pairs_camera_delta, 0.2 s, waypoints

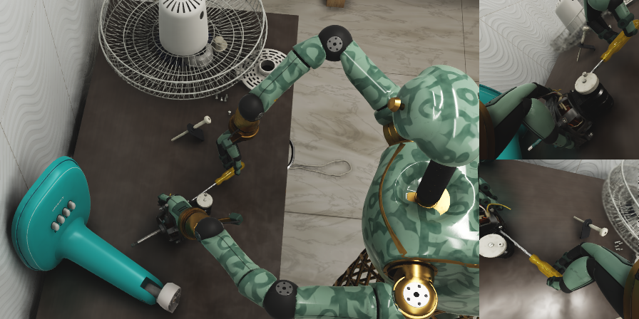R -15 20 1797, 16 87 47, -59 -30 75, 11, tips 12 26 105, 17 49 106, 4 50 105. L -134 128 1735, -15 39 91, 60 77 -23, 71, tips 3 1 103, 19 -84 106, 4 -81 105. Camera 1615, 3 -50 -86

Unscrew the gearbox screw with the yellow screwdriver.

R: position x=+0 y=+1 z=+2 rotation rx=-10.5 ry=+6.8 rz=-4.9 grip=-10 thumb thumb_x=+4 thumb_y=+17 thumb_z=-5 index index_x=-1 index_y=-14 index_z=-5 middle middle_x=+0 middle_y=-4 middle_z=-2 | L: position x=+1 y=+1 z=+4 rotation rx=+0.3 ry=+0.1 rz=+0.2 grip=-15 thumb thumb_x=+11 thumb_y=-48 thumb_z=-10 index index_x=-2 index_y=+31 index_z=+2 middle middle_x=+0 middle_y=+17 middle_z=-1
